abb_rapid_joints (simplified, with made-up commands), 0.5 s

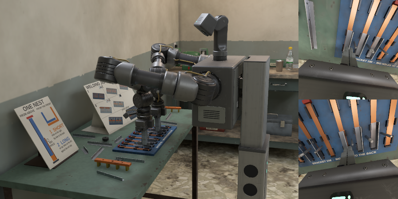R joints 103 3 -107 121 -70 3 24, 378 -34 49, 0 0 -100, 6 -100 0, 0. L joints 106 21 -113 136 -67 -2 25, 366 163 48, 0 0 -100, 5 -100 0, 0. Torso joints 701. Base. Camera -287 1607 655, 38 -89 -24, -92 -39 -3
T_ROB_R: MoveAbsJ [103.0,2.6,-106.5,121.0,-69.6,3.0,23.7], v10, fine, tool0;
T_ROB_R: g_MoveTo 0.1;
T_ROB_L: MoveAbsJ [105.9,21.3,-113.4,136.3,-67.3,-1.6,24.7], v10, fine, tool0;
T_ROB_L: g_MoveTo 0.1;
Set_torso [701.1];
Set_base [0.0,0.0,0.0];

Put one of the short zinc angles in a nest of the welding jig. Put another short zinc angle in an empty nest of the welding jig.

T_ROB_R: MoveAbsJ [101.0,2.2,-107.8,120.4,-69.3,0.7,23.3], v40, fine, tool0;
T_ROB_L: MoveAbsJ [103.7,20.8,-114.6,135.7,-67.1,-4.3,24.3], v40, fine, tool0;
